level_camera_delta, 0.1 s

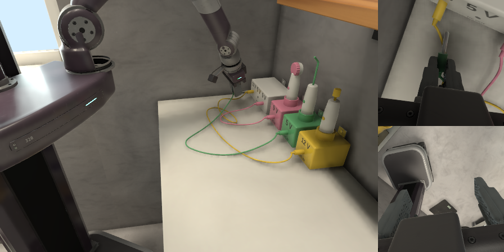R -304 215 106, 0 100 0, -38 0 -92, 94. L 169 417 926, 22 91 34, 36 25 -90, 13. Base. Camera 477, -2 52 85, 100 4 0

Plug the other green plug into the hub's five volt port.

R500500500500500500500 L503503498500505501487 B500500500
